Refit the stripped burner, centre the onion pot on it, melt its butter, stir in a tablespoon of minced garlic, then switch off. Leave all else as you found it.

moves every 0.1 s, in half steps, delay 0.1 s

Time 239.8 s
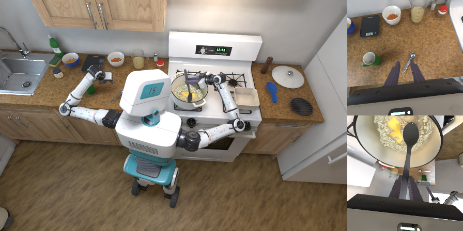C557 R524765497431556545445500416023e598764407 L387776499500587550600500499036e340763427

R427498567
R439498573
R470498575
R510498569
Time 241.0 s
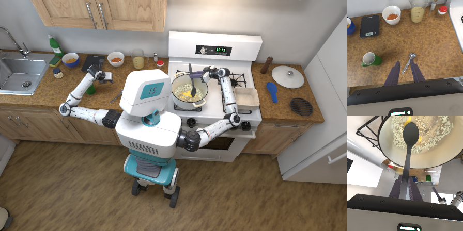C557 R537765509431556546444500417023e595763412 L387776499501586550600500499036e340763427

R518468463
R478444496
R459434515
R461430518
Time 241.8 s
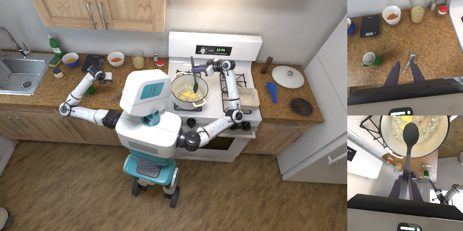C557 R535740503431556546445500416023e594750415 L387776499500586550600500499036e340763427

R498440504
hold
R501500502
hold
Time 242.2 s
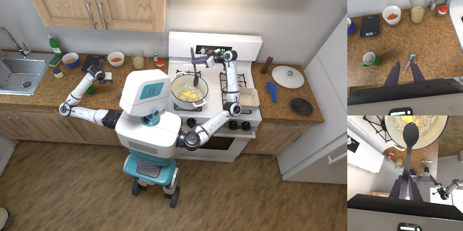C557 R534727504431556546445500417023e589741419 L387776499500586550600500499036e340763427

hold
hold
hold
R533480491
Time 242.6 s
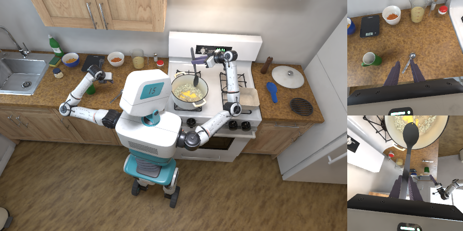C557 R535727504431556546445500417023e590741419 L387776499500586550600500499036e340763427

R569462483
R590470475
R596488473
R601496473
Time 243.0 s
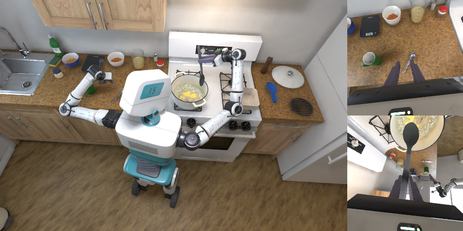C557 R544722502431556546445500416023e591738417 L387776499500586550600500499036e340763427

R595498474
R557498484
hold
hold
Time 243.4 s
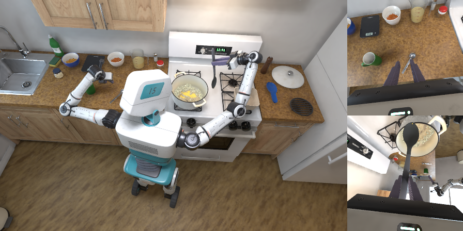C557 R566721495430555546445500416023e593735413 L387776499500586550600500499036e340763427

hold
R506520505508484487500
R514540510516470474500
R512548514518464470500
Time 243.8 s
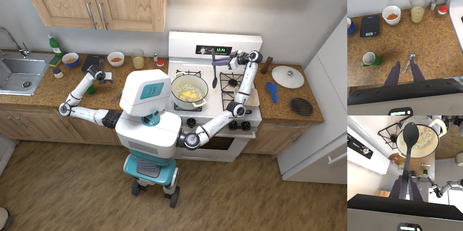C557 R566723496431558544449504414023e591734414 L387776499500586550600500499036e340763427

R514548512518464470500
R516546513518466470500
R516546513520466469500
R516548513518464467500
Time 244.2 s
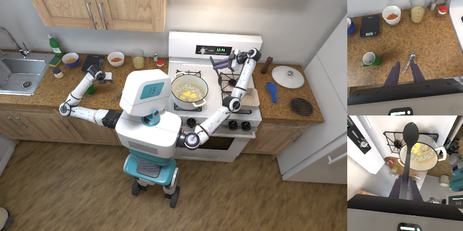C557 R569732498433566535474523406023e585730421 L387776499500586550600500499036e340763427

R518546514517464468500
R518546514518466470500
R518546514520466469500
R520546515520464469500
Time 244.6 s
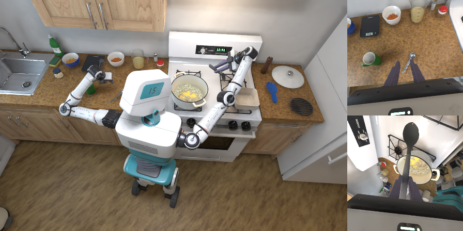C557 R573744502443578527511540409023e578726426 L387776499500586550600500499036e340763427

R519544516518464470500
R517544517518464470500
R520546518520464469500
R522546517520466469500
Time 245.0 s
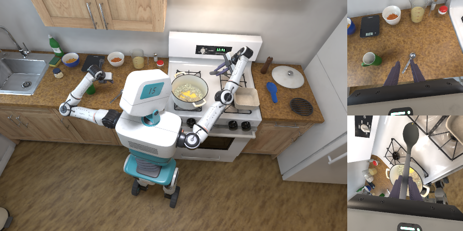C557 R577754505455586524545545423023e575728429 L387776499500586550600500499036e340763427

R520544515518466470500
R519542516518464470500
R518542519518464470500
R518544519518466470500
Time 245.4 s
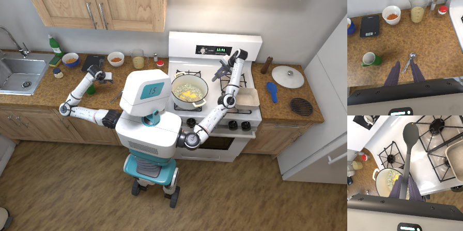C557 R582763508468591526570541442023e581735427 L387776499500586550600500499036e340763427

R518544519519466472500
R519542516519464472500
R516542516516464471500
R515542514518466470500
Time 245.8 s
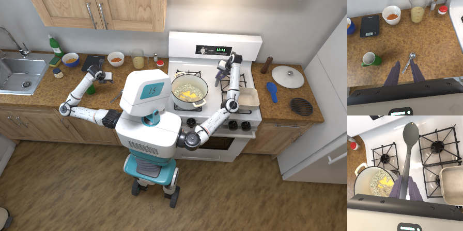C557 R586774513483593533593526473023e587742423 L387776499500586550600500499036e340763427

R512546514518468473500
R510560510510480483500
R510576510504492495500
R507584507
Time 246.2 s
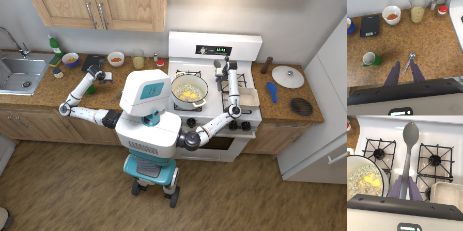C557 R589786516493591540600509497023e591749418 L387776499500586550600500499036e340763427

R504586502
R500586500
R499586498
R500586500
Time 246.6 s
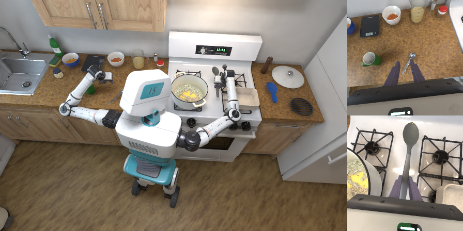C557 R590805517493591540600509498023e593758416 L387776499500586550600500499036e340763427

R500582500
R500564500
R500542500
R500522500
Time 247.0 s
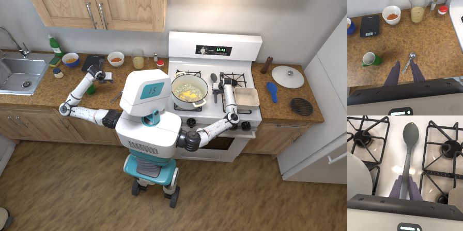C557 R590822517492591541600509498023e593765415 L387776499500586550600500499036e340763427

R502510499500500500523
R500502500
R500502500
hold
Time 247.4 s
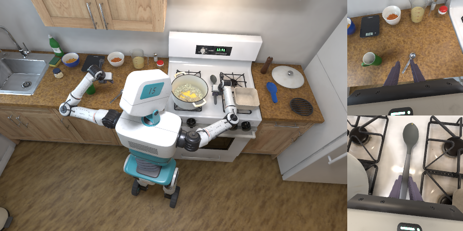C557 R590826517492591540600509498023e592767415 L387776499500586550600500499036e340763427

hold
hold
hold
hold
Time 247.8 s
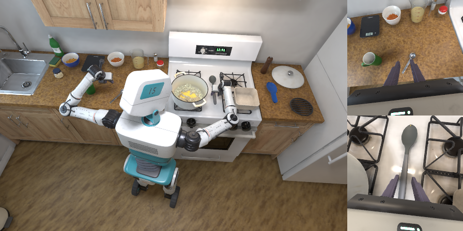C557 R590826517492591540600509498046e592767415 L387776499500586550600500499036e340763427

R500456500
R500410500
R500394500
R496398498
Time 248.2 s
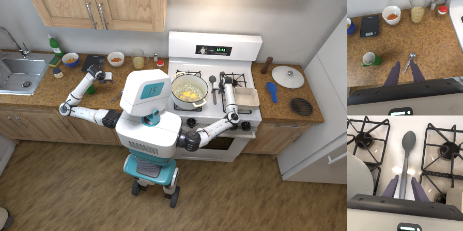C557 R590816517493591541600509498046e593763415 L387776499500586550600500499036e340763427

R486402490
R476408480502500499494
R464424469516496498500
R452440463532490497489
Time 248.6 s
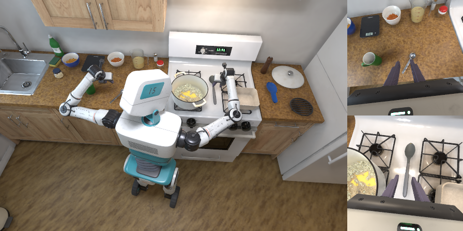C557 R587794515493591541600509498046e594754415 L387776499500586550600500499036e340763427

R442458453537486496500
R431470444537486496495
R424478438537486496500
R424478438538486498500
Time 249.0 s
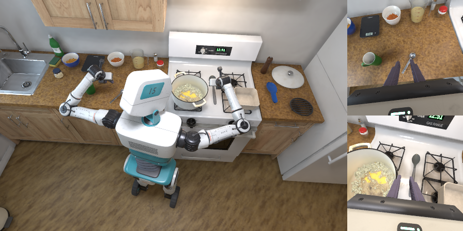C557 R575784505492577563600504508030e603756395 L387776499500587550600500499036e340763427

R444486456526488499500
R474496481
hold
hold
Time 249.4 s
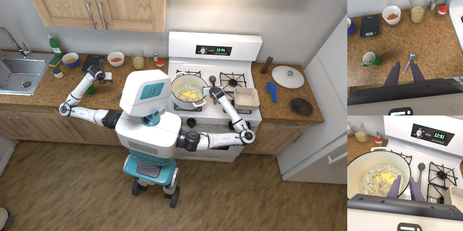C557 R563780495489564576599499516030e606757381 L387776499501586550600500499036e340763427

hold
B500500496
B500500487
B500500474
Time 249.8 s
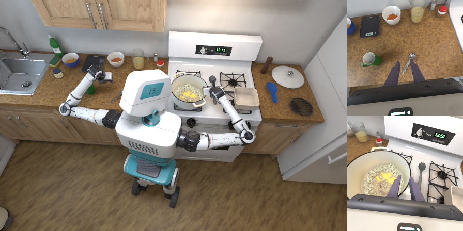C557 R563780495488565575599500516030e606758381 L387776500501586550600500498036e340763428

R502500499 B500500463
L503500500 B500500453
R502500499 B500500444
R502500499 B500500436
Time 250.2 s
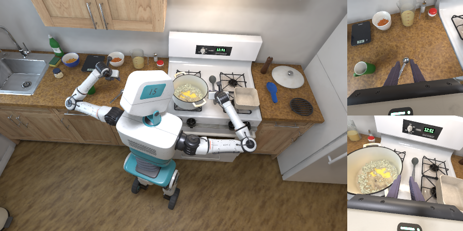C557 R576780484496565576600500505030e606758366 L401776508506586550599500488036e347763441

R502500499 B500500430
L503498500 B500500427
B500500425
R500500500 L500500500 B500500426
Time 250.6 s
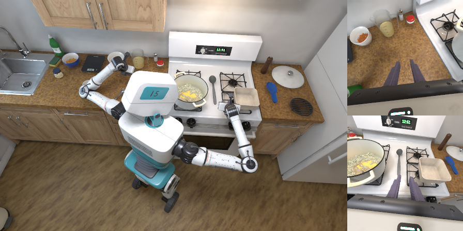C557 R597780459513565575599500484030e601757337 L431776519516587547594500467036e363762466

B500500428
B500500432
B500500437
B500500445
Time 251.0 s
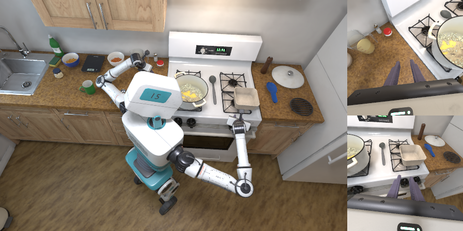C557 R612780428529564571593500462030e589757308 L464776524526587542585500447036e386762487

B500500455
B500500465
R500500503 L497500500 B500500476
R500500503 B500500488
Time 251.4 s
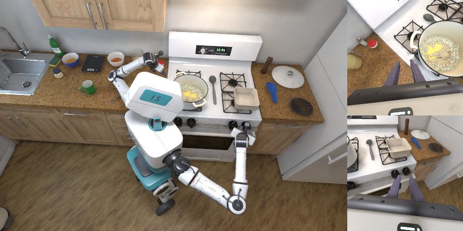C557 R618780408538564566587500450030e578757291 L484776523532587539577500436036e403762497

R500500503 L497500502
hold
hold
R500500500
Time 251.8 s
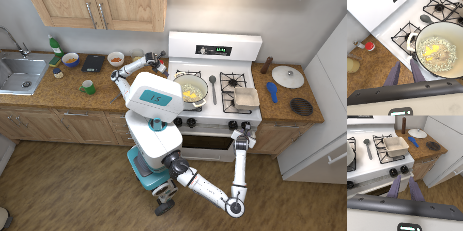C557 R618780404540565565585500447030e576758289 L488776523533587538574500433036e406763499

hold
hold
R474528511502490482500
R446554521502480464500
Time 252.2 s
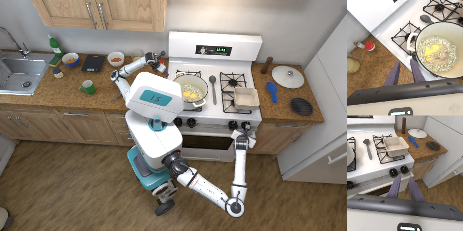C557 R618780404540565565585500447030e576758289 L488776523533586538575500433036e406763499

R435562522502476457500
R436558521503476459500
R447546518502480469500
R465530513501486477500
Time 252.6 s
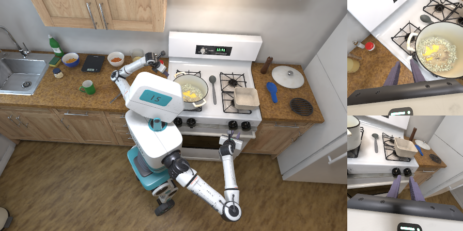C557 R606793408546551573589474462030e572763284 L488776523533586538575500433036e406763499

R474524511502490482500
R474524511501490484500
R470524514501488484500e487546499
R473518514501490487500e477576502
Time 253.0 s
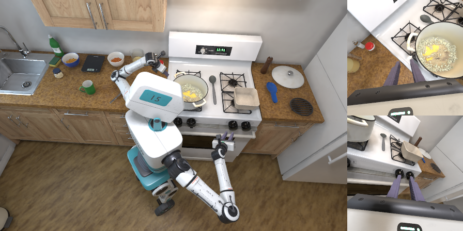C557 R598799411546543578587461469030e571767284 L488776523533586538575500433036e406763499

R482514506500494490500e464588501
R488512501500496490500e457584501
R490514503501496492500e455576502
R490514503500496493500e453570506
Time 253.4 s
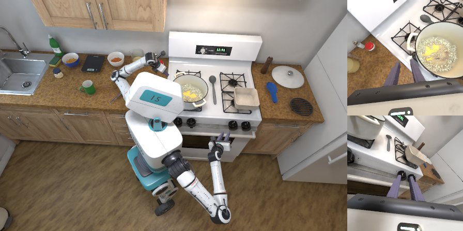C557 R594802413545538580585453475030e564785284 L488776523533587537575500433036e406763499

R488514504500496493500e454564508
R486514505501496492500e453556509
R486512505501496492500e453552509
R486512505501496492500e455546510
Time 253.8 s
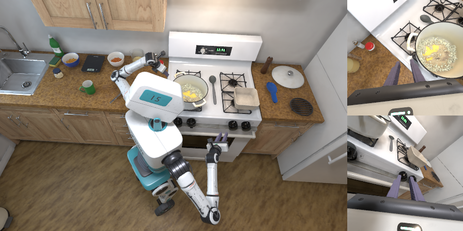C557 R591805414545535582583448477030e553798286 L488776523533586538575500433036e406763499

R479518508501494487500e438554512
R456538514501486474500e390574517
R438554520502478462500e367566513
R432560521502476457500e391536502
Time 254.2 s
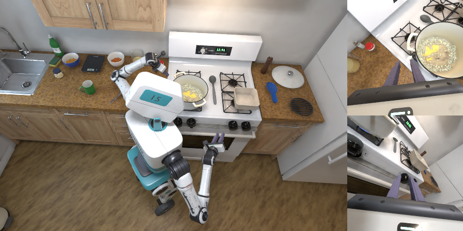C557 R585811416543529585577439482030e537811288 L488776523533587538575500433036e406763499

R430560523503476456500e432510494
R429562524503476456500e466500490
R425560526502476457500e493496493
R424558527502474457500
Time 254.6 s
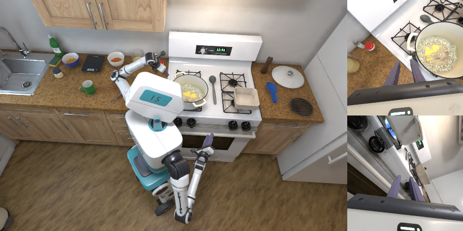C557 R570824421534515593555417493030e520816288 L488776523533586538575500433036e406763499

R423552533503474456500
R420544540503474456500e542506522
R419536545502474457500e552510532
R420532550500476458500e552512542
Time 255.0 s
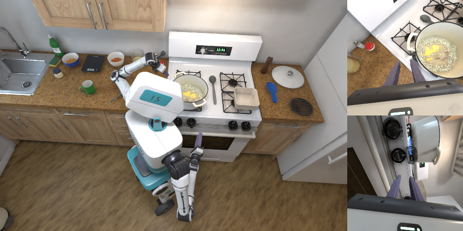C557 R552836429519503598525403498030e524817291 L488776523533586538575500433036e406763499

R430524547501478463500e545512542
R461512525499486478500e527506525
R487502506e512500506
hold
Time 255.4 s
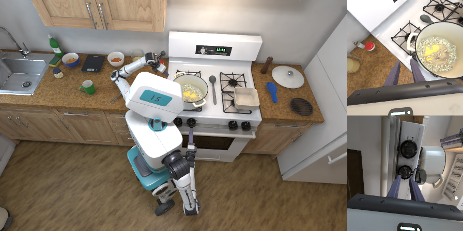C557 R538841438505500600500400500030e532819298 L488776523533587538575500433036e406763499

hold
R502500528
R504500554e510518549
R504500558e514516554
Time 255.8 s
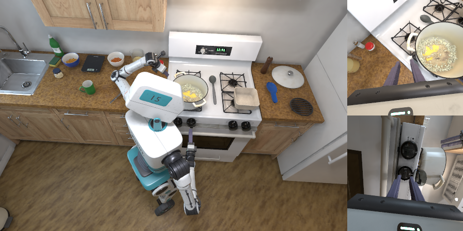C557 R538841440504500600500400500030e533820300 L488776522533586538575500433036e406763499

R503500552e509514547
R500500544e506512543
R501500536
R502502523
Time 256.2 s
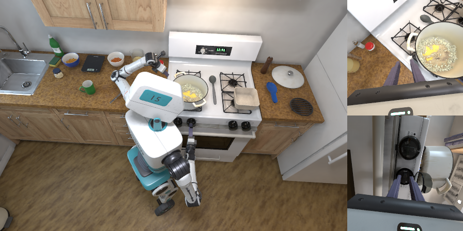C557 R539841452504500600500400500030e536823311 L488776523533586538575500433036e406763499

R501502512
hold
hold
R500498500500500500470
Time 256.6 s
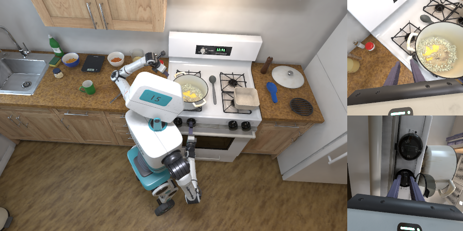C557 R539841455504500600500400500030e536824314 L488776523533586538575500433036e406763499

hold
hold
hold
hold
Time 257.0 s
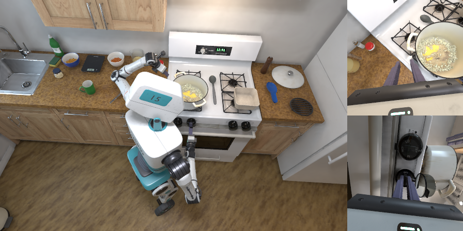C557 R539841455504500600500400500012e536824314 L488776523533586538575500433036e406763499

R500498500
hold
hold
hold
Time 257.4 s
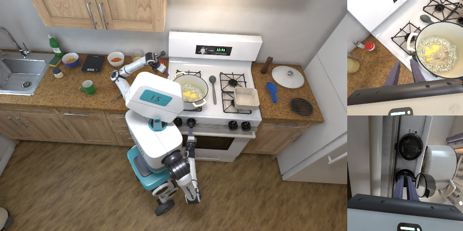C557 R539841455504500600500400500011e536824314 L488776523533586538575500433036e406763499

hold
R500496500
hold
hold
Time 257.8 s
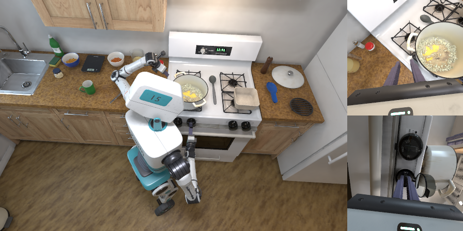C557 R539841455504500600500400500011e536824314 L488776523533586538575500433036e406763499

R500496500501500526500
R500496500501500550500
R500496500503500559500
R500496500503500559500
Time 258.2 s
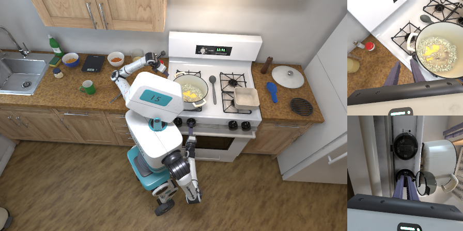C557 R539841455504500600519402499011e537824315 L488776523533586538575500433036e406763499

R500496500504500561500
R500498500504500561500
R500498500503500559500
R500498500503500559500
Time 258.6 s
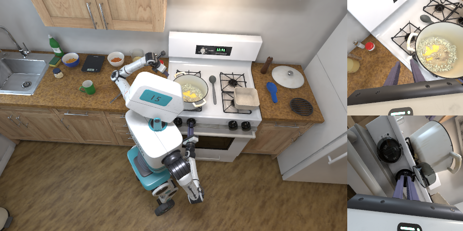C557 R539841455505500600561420497011e540823315 L488776523533586538575500433036e406763499

R500498500503500559500
R500498500503500559500
R500498500503500559500
R500498500503502559500
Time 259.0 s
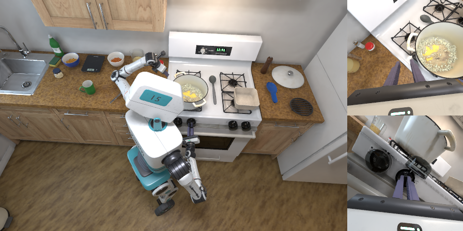C557 R539841455504500600589455496011e544821316 L488776523533586538575500433036e406763499

R500498500503502559500
R500498500503502557513
R500498500503502535500
hold
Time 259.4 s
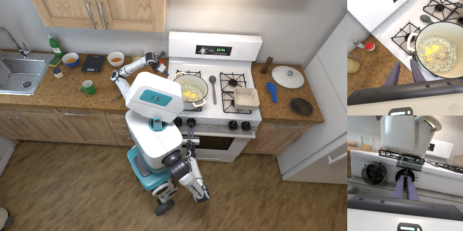C557 R539841455504501600600493496011e548819317 L488776523533586538575500433036e406763499

hold
R499504498
hold
hold
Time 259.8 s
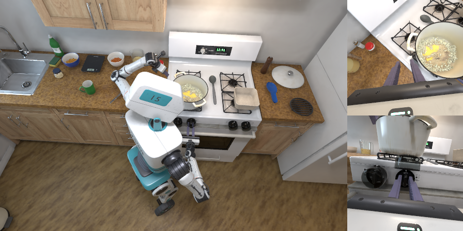C557 R539841455505500600600503495024e548819317 L488776523533586538575500433036e406763499

hold
hold
hold
R500502500
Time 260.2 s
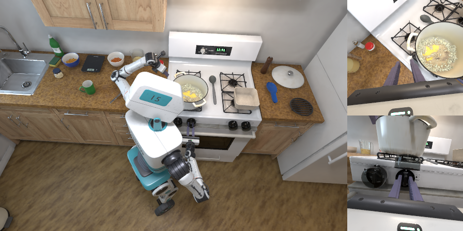C557 R539841455505500600600503495024e548819317 L488776523533586538575500433036e406763499

hold
hold
hold
R499500478494500499500
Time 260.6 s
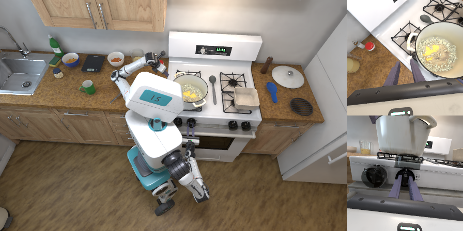C557 R539841455505500600600503495024e548819317 L488776523533586538575500433036e406763499

R498500460489500498500
R498500452487498499500
R499498454487500499500e463498445
R497488461489500498497e500484458
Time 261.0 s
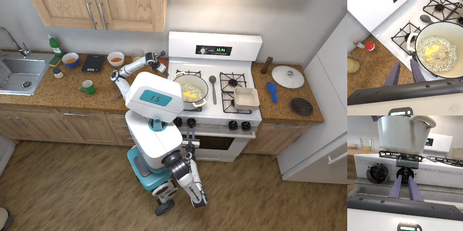C557 R539841449505506600600502495024e543819308 L488776523533586538575500433036e406763499

R496484466486498498500e567456480
R500490468482500498500e596440493
R501494467480500499500
R498492467480498499495
